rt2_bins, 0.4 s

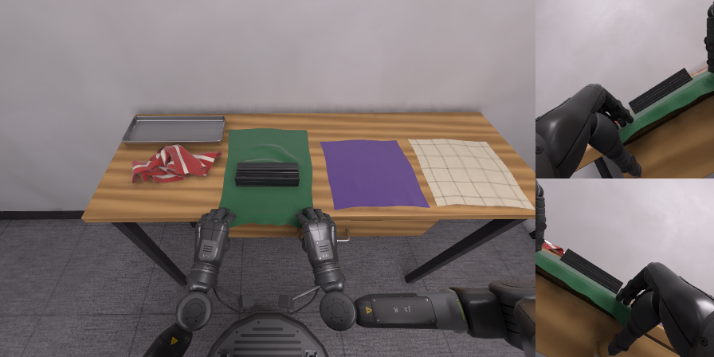R 383 -87 827, 83 17 -53, 52 7 85, 57, tips 6 -20 119, 21 51 126, 4 52 126, -13 51 122, -28 53 110. L 383 96 827, 83 -16 -53, -53 6 -85, 57, tips 6 21 118, 21 -50 125, 4 -52 126, -12 -51 121, -28 -53 110. Base. Head 0 50. Camera 84 0 1378, 61 0 -79, 0 -100 0

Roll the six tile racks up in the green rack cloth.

0 127 128 128 131 121 128 113 128 128 128 128 128 128 128 128 128 128 128 128 128 128 128 127 128 128 127 119 128 111 128 128 128 128 128 128 128 128 128 128 128 128 128 128 128 128 128 128 128 128
